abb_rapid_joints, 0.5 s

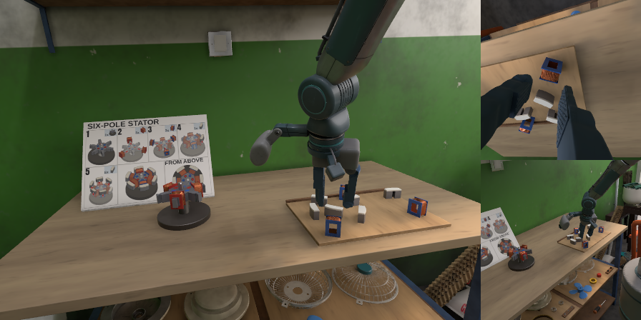R joints -6 6 134 -26 26 57, 458 -2 100, 31 -16 -94, 49 87 2, 39. Torso joints 47. Base. Camera -37 245 344, 96 -12 -27, -14 -99 -5
MoveAbsJ [-6.0,5.6,133.9,-25.6,25.6,57.3], vmax, fine, tool0;
g_MoveTo 39.1;
Set_torso [47.0];
Set_base [0.0,0.0,0.0];

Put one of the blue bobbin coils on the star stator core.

MoveAbsJ [-5.8,7.1,134.1,-28.3,24.2,59.8], vmax, fine, tool0;
Set_base [0.0,-0.1,0.0];
